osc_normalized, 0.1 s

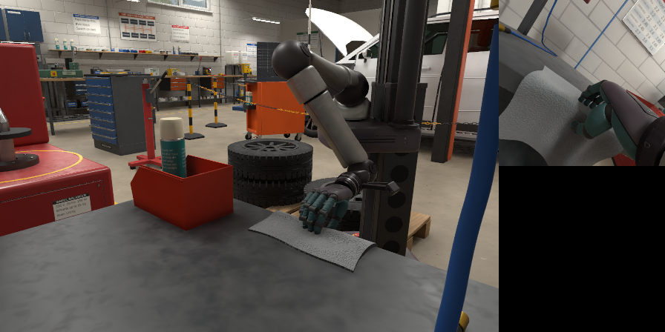R 246 461 -4, 43 44 -79, 55 56 61, 43, tips 15 18 124, 21 76 126, 4 76 125, -13 76 122, -28 78 109. Camera 430 1182 346, -3 -97 -26, -100 3 0

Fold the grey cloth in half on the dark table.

[-0.001, -0.003, 0.001, 0.020, -0.014, -0.002, 0.10, 0.000, 0.000, 0.000, 0.000, 0.002, -0.006, 0.000, 0.000, 0.000, 0.000, 0.000, 0.000, 0.000, 0.000, 0.000]
